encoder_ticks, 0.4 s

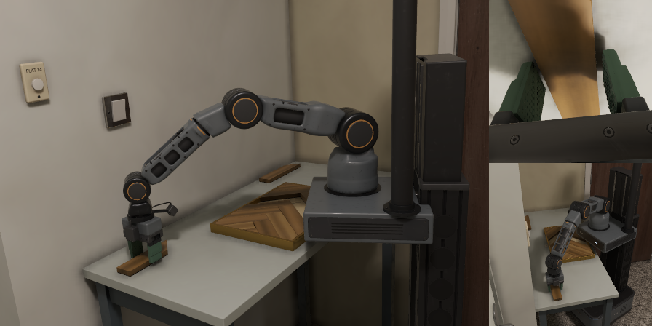R joints -23 67 61 0 52 136, 601 236 23, 0 0 -100, -92 38 0, 58. Torso joints 533. Base. Camera 44 1382 602, 22 -94 -27, -98 -21 -7
1781,2806,2744,2051,2642,3592,58,533,0,0,2048

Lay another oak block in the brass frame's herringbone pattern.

1781,2806,2743,2051,2642,3592,38,533,0,0,2048
